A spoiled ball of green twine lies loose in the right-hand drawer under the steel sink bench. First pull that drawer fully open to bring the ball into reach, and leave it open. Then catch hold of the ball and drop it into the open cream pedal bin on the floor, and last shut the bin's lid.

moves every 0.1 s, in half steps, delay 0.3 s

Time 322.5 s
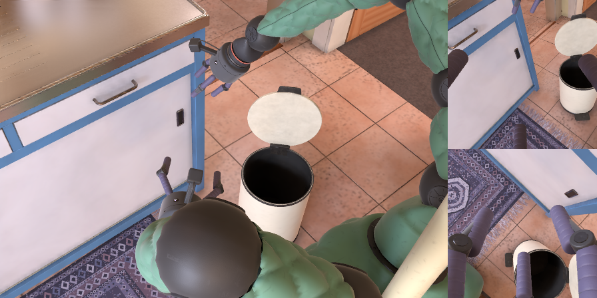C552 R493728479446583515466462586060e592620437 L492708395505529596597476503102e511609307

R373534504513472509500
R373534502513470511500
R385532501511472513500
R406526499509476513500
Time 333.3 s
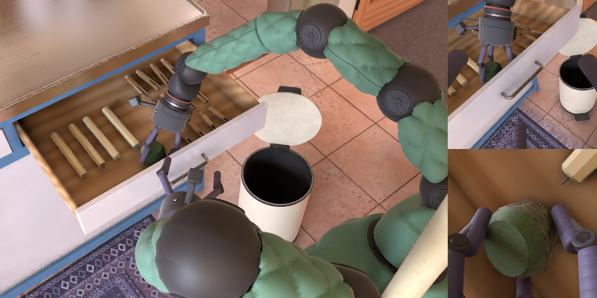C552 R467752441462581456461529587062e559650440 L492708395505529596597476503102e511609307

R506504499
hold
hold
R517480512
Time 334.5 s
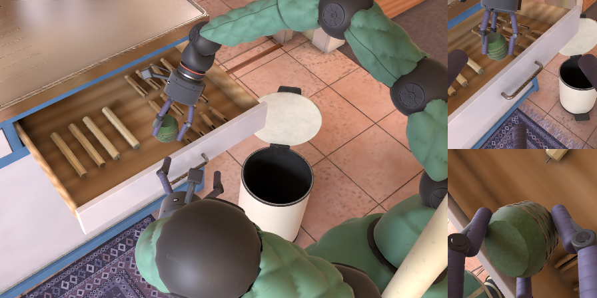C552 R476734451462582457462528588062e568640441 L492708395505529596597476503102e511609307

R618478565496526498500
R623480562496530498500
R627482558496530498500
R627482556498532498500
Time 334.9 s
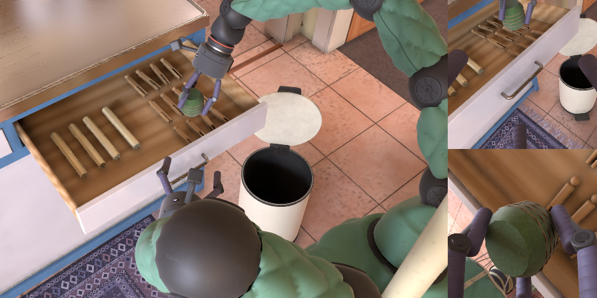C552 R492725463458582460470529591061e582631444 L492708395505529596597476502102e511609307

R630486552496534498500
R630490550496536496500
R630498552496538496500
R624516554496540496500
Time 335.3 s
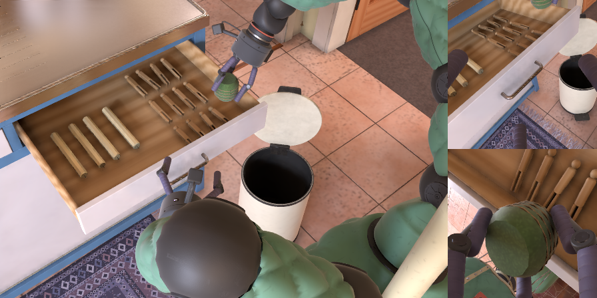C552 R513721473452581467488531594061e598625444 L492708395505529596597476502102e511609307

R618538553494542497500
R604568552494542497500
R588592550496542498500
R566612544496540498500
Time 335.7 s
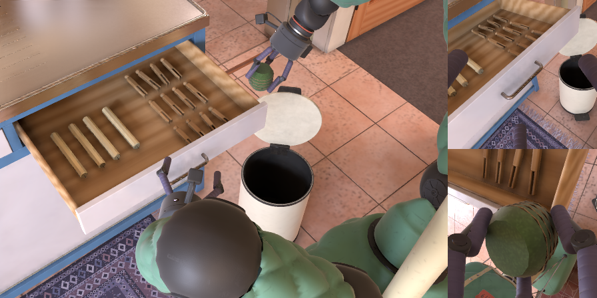C552 R534722482447581477510533594061e613620442 L492707395505529596597476502102e511609307

R547624539498536498500
R529632533498532498500
R517636528498530498500
R512638525498528500500
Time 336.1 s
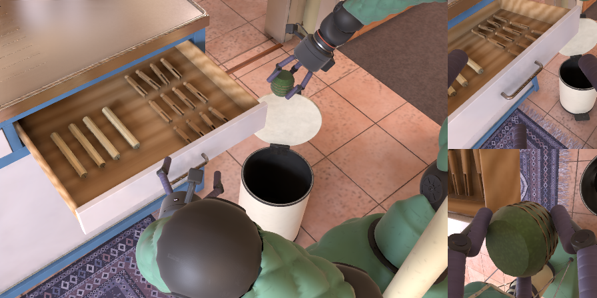C552 R548737490443581488533536587061e620625445 L492708396505529596597476503102e511609307

R510638523500528500500
R510638519500528500500
R510640517498528500500
R511640515498528500500
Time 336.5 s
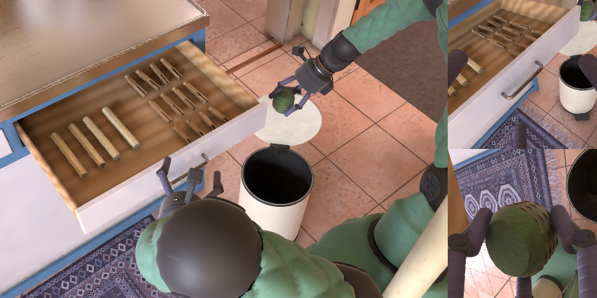C552 R551759496442581496547538580061e619639454 L492708396505529596597476503102e511609307

R513640515498528500500
R515640513500530500500
R517638512500530500500
R517638510498530500500
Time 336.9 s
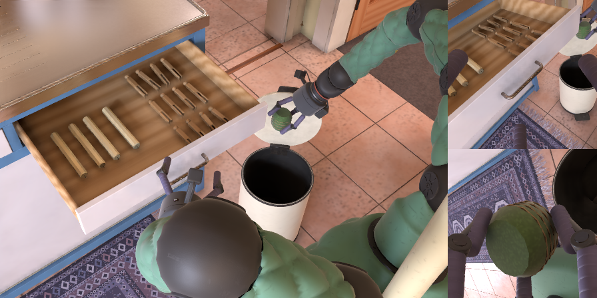C552 R552779499442581503558539571061e618657460 L492708395505529596597476503102e511609307

R517638510498530500500
R515638509498532500500
R515638509498532500500
R517638510500532500500
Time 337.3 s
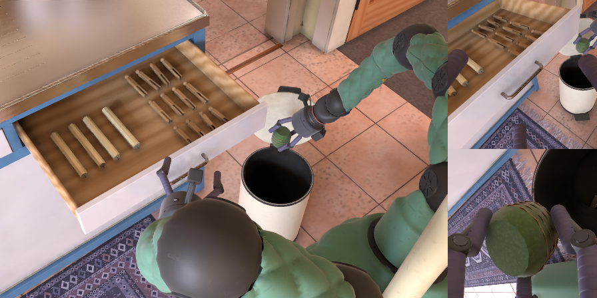C552 R555805501444582513571540558061e617677462 L492708395505529596597476503102e511609307

R519634510500530500500
R517618508500526500500
R514594505500522500500
R508558505500514500500
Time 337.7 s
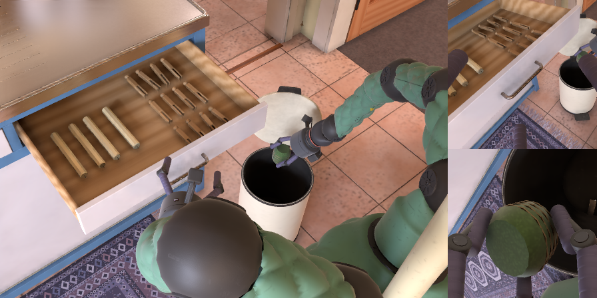C552 R558826502446582521579541545061e615699459 L492708395505529596597476503102e511609307

R504530504
hold
R500504504
hold
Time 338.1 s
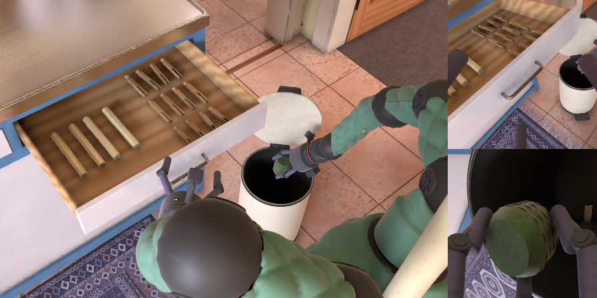C552 R561843503450582527585541534061e613716455 L492708396505529596597476503102e511609307

hold
hold
hold
R500504504
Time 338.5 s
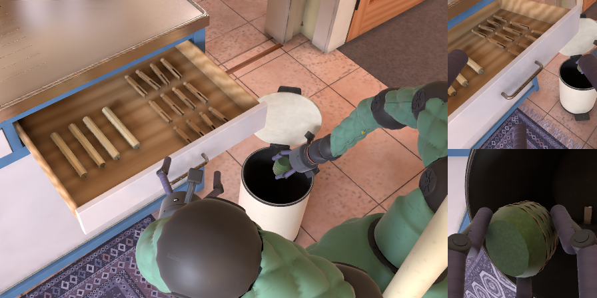C552 R561844503450582528585541533061e613717454 L492708395505529596597476503102e511609307

hold
hold
hold
R500502502
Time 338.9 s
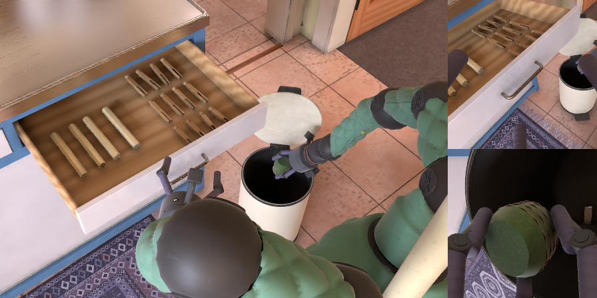C552 R561844503450582528585541533061e613717454 L492708395505529596597476503102e511609307

hold
hold
R502502502500500500519
hold
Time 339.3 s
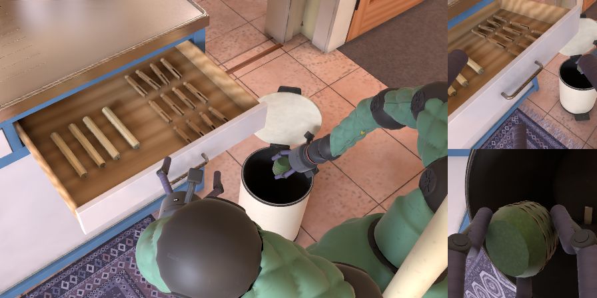C552 R560844504450582528585541533061e613717454 L492708396505529596597476503102e511609307

hold
hold
hold
hold
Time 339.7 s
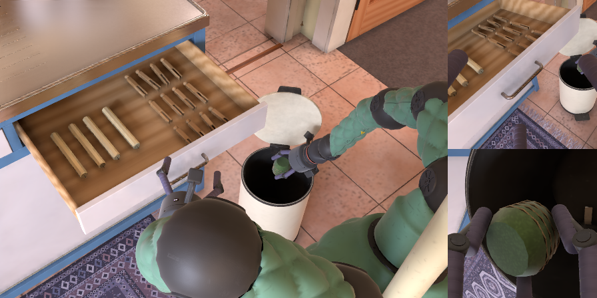C552 R560844504450582528585541533063e613717454 L492708396505529596597476503102e511609307

hold
hold
R513474507502500500500
R529442515502502498500
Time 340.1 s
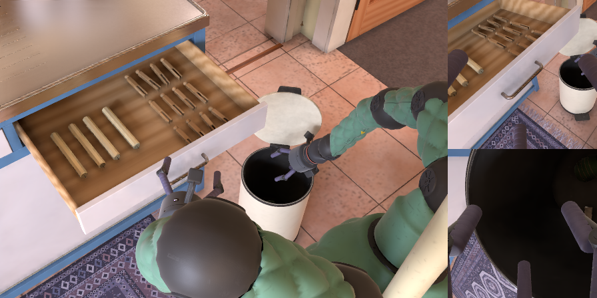C552 R560844504450582528585541533080e613717454 L492708395505529596597476503102e511609307

R544408522504502498500
R552392525502502498497
R558384528504502498500
R561382532504502498500
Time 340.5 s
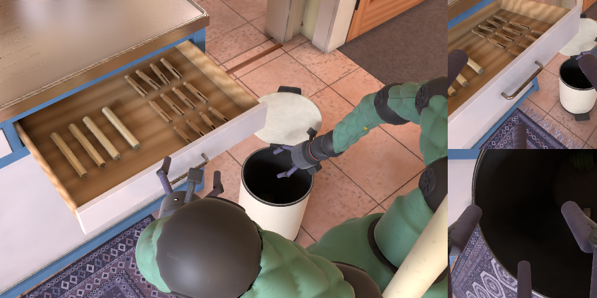C552 R563838505451582529585540533080e614713455 L492708396505529596597476503102e511609307

R563384538504502500500
R562386544504502500496
R563390556506504503500
R562396564508504505500
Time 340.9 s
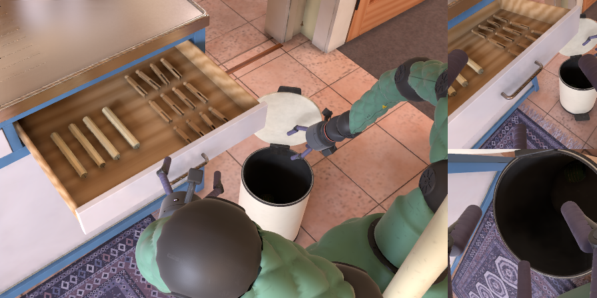C552 R572818509452582532587538533077e621695456 L492708395505529596597476503102e511609307

R563408580511506509500
R558422592513506513500
R548446593513506513500
R535470582511506513497
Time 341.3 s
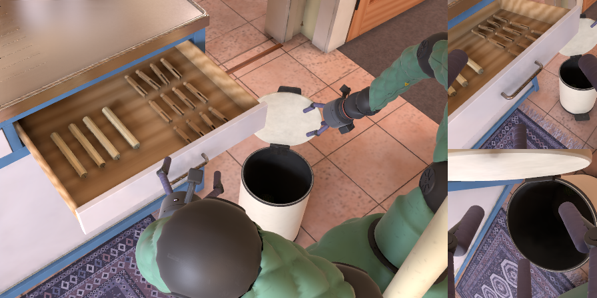C552 R583799519452580537587538532075e629678457 L492708395505529596597476503102e511609307

R521488554
R511496529
hold
hold
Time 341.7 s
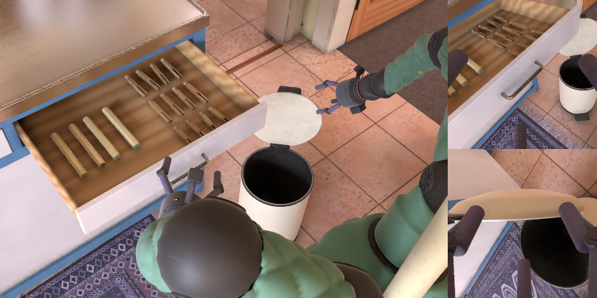C552 R590790533448573543585542532075e634675459 L492708396505529596597476503102e511609307

hold
hold
hold
hold
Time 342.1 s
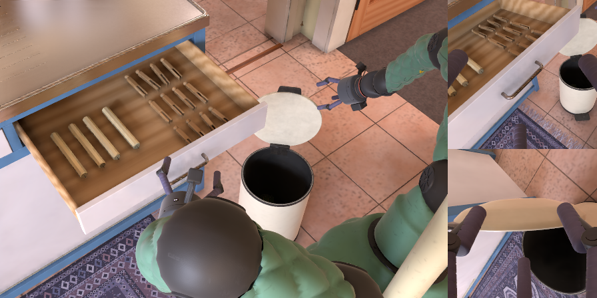C552 R591790535447572544585542532072e634676459 L492708395505529596597476503102e511609307

hold
hold
R504502502
hold
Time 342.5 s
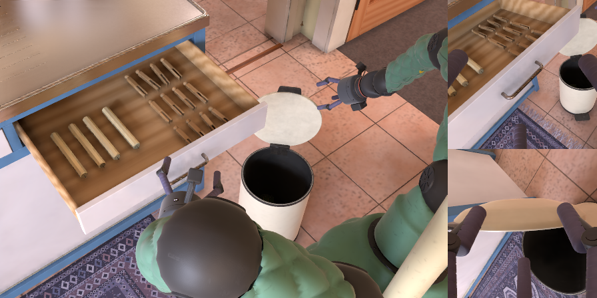C552 R591790535447572544585542532072e634676459 L492708396505529596597476503102e511609307

hold
R484522504500500502484
R463540507500500502477
R451556511
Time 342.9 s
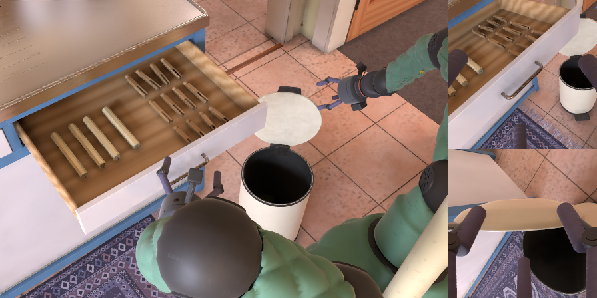C552 R591790535447572545585542532072e635676459 L492708395505529596597476503102e511609307

R456552514500498500500
R470536497504494500500
R481518468510488499500
R488508435518482498500
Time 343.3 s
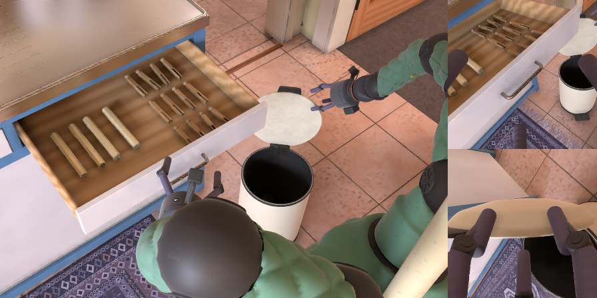C552 R585796536447572544584543532050e632682461 L492708395505529596597476503102e511609307

R487508406525474494500
R484522390527470490500
R481534384527468487512
R480548388528468483500 L504500504
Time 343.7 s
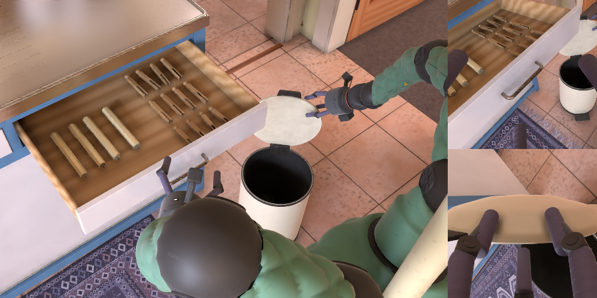C552 R582799530444570545582540541050e630685459 L492707396505529596597476503102e511609307

R478562391528468481523
R477576401528470477500
R474584409527472474526 L504500504
R473594419527474470500e453558445
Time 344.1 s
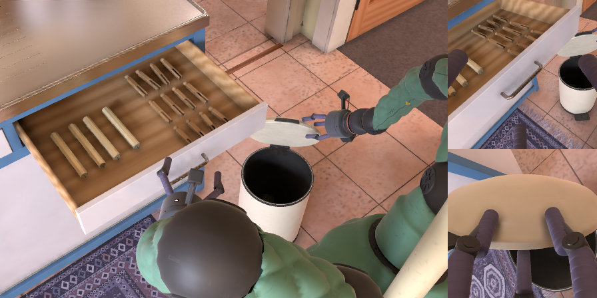C552 R579803511441566546576525561053e630686448 L492707395505529596597476502102e511609307

R477600427527478468511e453562461
R479602442527484468500e452566473
R484598454523488470505e451568469
R489588469521492474500e451570465 L504498502
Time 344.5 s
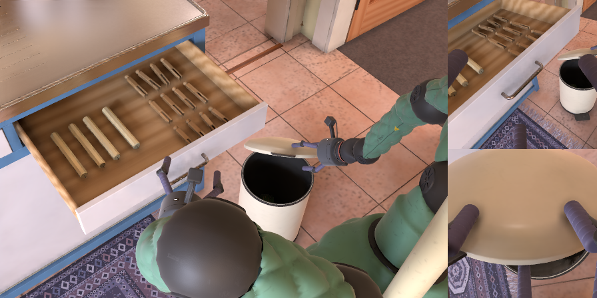C552 R574817496444568547566503575086e626695440 L492708396505529596597476503102e511609307

R494578477516494475500e453562463 L506500503
R497566486514496479500e458554472
R499556490512498483500e464544481 L506500503
R501538494e473528489
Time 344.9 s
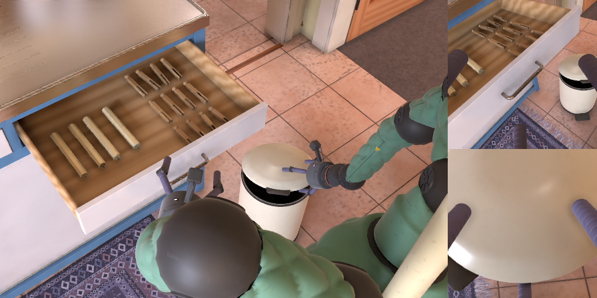C552 R571832488450570552560484579096e621708436 L492707396505529596597476503102e511609307

R502522498e480512496
hold
hold
hold
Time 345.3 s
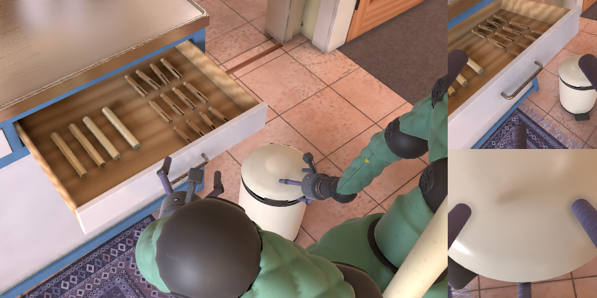C552 R570842486457570556556472578095e617717433 L492708396505529596597476503102e511609307

hold
hold
R500502504
R497502506
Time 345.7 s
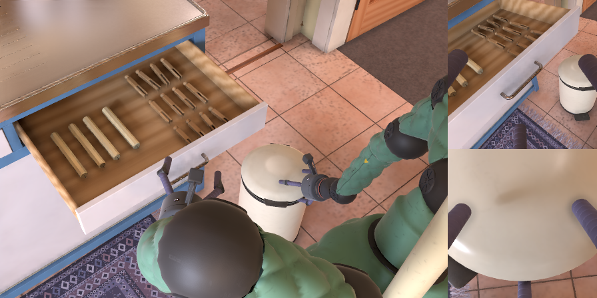C552 R570842485457571556556472578096e617717433 L492707395505529596597476503102e511609307

hold
R500502504502500500500
R500502504
hold
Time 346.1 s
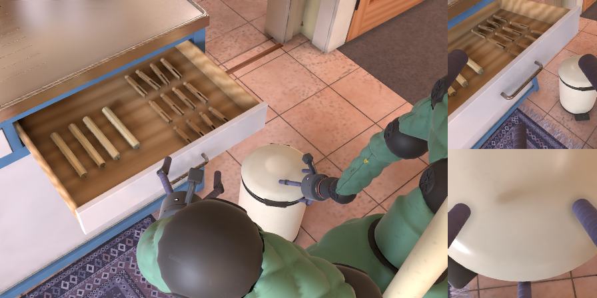C552 R570842486457571556556472578097e617717433 L492708396505529596597476503102e511609307

hold
R507504495
R513502485502500502503
R525494470
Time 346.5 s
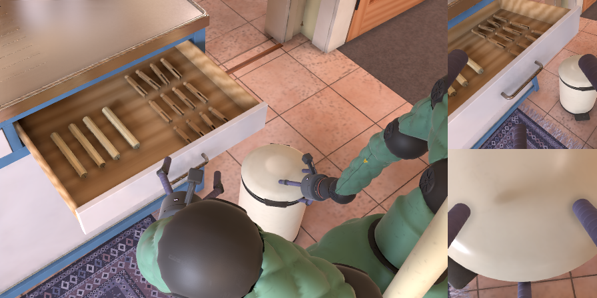C552 R570842486458571556556471578097e617717433 L492708395505529596597476503102e511609307

R532476461500500500500e513458495
R534448457496500498500e517426512
R536422459492500495500e520392524
R531402467491500493500e515372534
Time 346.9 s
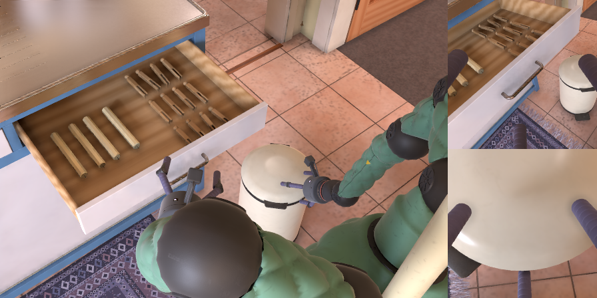C552 R572842484457570557556471578095e618717432 L492708396505529596597476503102e511609307

R525394474487500491500e505362535
R516406481487498491500e495374528
R511426487489498493500e490398521
R507456491
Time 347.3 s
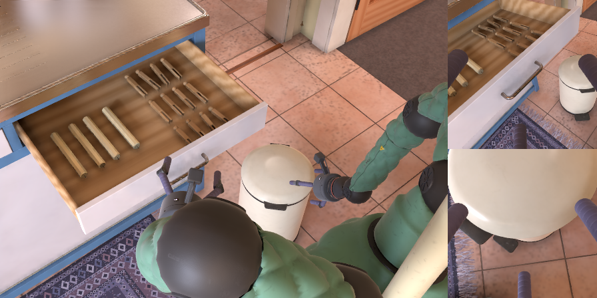C552 R578828476460574554555472579100e624702436 L492707396505529596597476502102e511609307

R502480498
hold
hold
hold
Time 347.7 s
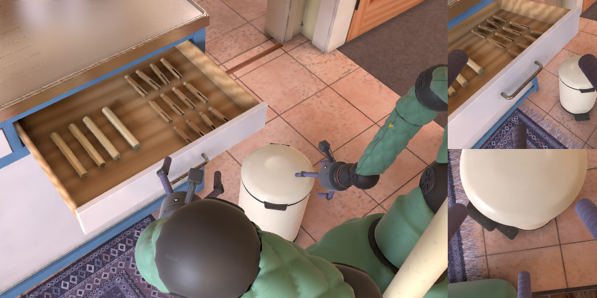C552 R579815473463578550554475580100e626685440 L492708395505529596597476502102e510609307

hold
R502502502
hold
hold
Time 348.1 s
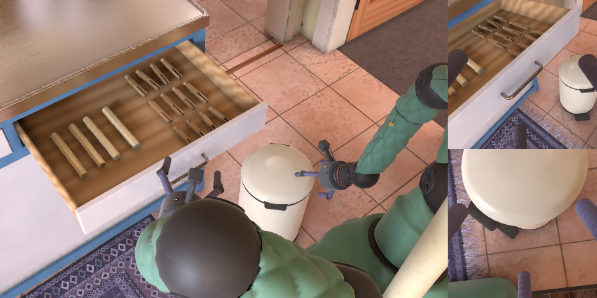C552 R579815474463579549554475580100e626684440 L492708396505529596597476503102e510609307

hold
hold
hold
hold
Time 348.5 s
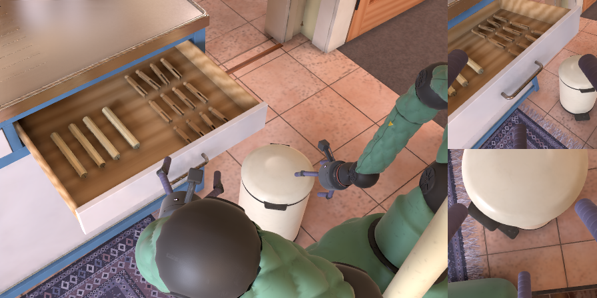C552 R579815474463579549554475581100e626684440 L492708396505529596597476503102e510609307

hold
hold
hold
hold
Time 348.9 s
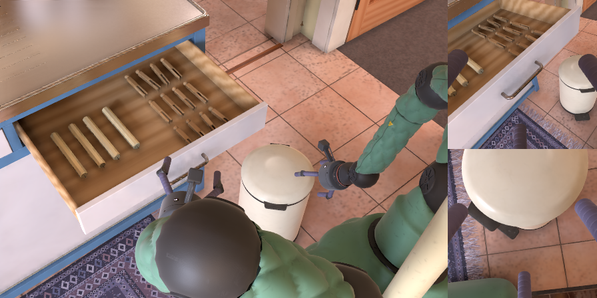C552 R579815474463579549554475581100e626684440 L492708396505529596597476503102e510609307

hold
hold
hold
hold
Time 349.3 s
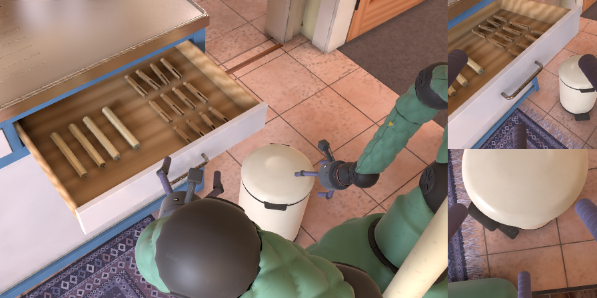C552 R579815474463579549554475581100e626684440 L492708396505529596597476503102e510609307

done
